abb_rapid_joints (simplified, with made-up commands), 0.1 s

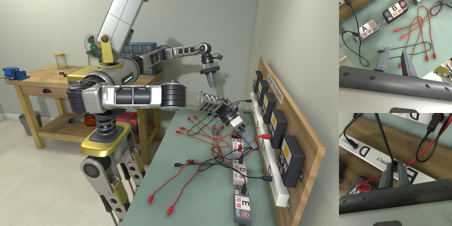R joints 93 -5 -121 60 53 -80 -118, 635 -57 991, 68 -47 -56, 0 76 -64, 12. L joints 89 82 -79 98 -76 77 -30, 452 390 1083, 31 -31 -90, -72 -70 0, 27. Torso joints 464. Base. Camera 491 -785 1474, -22 87 -44, 97 24 -3
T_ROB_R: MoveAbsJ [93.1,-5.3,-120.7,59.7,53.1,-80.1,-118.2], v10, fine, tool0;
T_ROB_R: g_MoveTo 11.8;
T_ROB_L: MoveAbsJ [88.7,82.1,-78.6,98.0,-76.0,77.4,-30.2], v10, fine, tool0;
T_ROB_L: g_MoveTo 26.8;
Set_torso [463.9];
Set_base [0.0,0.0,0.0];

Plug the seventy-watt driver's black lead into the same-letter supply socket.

T_ROB_R: MoveAbsJ [92.8,-5.3,-120.9,58.5,52.4,-78.9,-118.7], v50, fine, tool0;
T_ROB_R: g_MoveTo 0.0;
Set_base [0.2,0.1,0.0];
